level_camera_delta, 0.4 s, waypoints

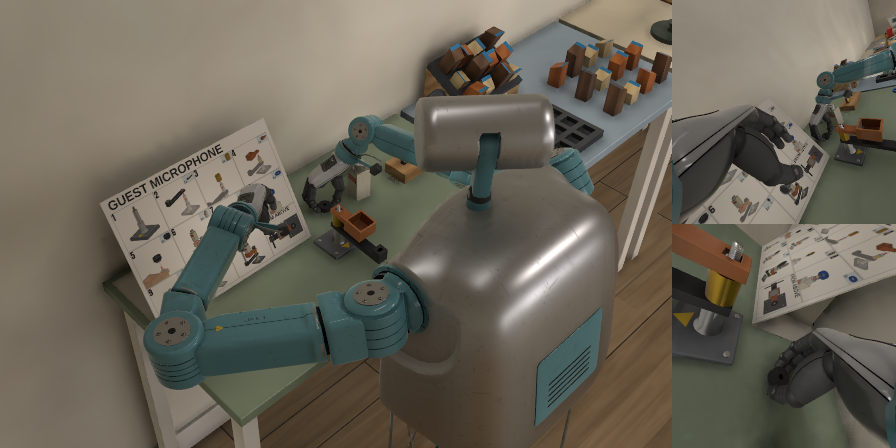R -30 1362 1540, 0 100 0, -97 1 -23, 23, tips 15 27 124, 24 66 125, 7 65 125. L -137 1157 1269, 26 89 38, 11 36 -93, 37, tips 15 -20 125, 24 -73 125, 6 -73 125. Base. Camera 1379, 0 68 73, 100 0 0

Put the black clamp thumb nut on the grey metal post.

R501458496500496500485t501514496i499492498m500492497 L500500500500500500499t500500500i500501500m500500500
